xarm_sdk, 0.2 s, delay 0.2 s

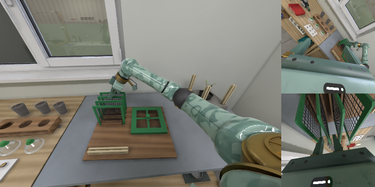R 664 -176 177, 34 46 -82, -84 55 -4, 29. L 303 364 424, 84 -22 -50, 1 -91 42, 110. Base. Head -35 35. Camera 176 -50 522, 67 -46 -58, -57 -82 0
right.set_servo_cartesian([664.5, -175.7, 176.9, -177.5, 34.8, -121.7])
right.set_gripper_position(226)
left.set_servo_cartesian([302.5, 364.2, 424.4, 139.5, -49.1, 33.6])
left.set_gripper_position(850)
base.move(0.0, 0.0, 0.0)
head.move(-34.5, 35.2)

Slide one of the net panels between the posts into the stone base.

right.set_servo_cartesian([664.5, -175.3, 159.2, -177.5, 34.8, -121.7])
left.set_servo_cartesian([302.6, 364.3, 424.5, 139.5, -49.2, 33.7])
base.move(-0.1, 0.0, 0.0)
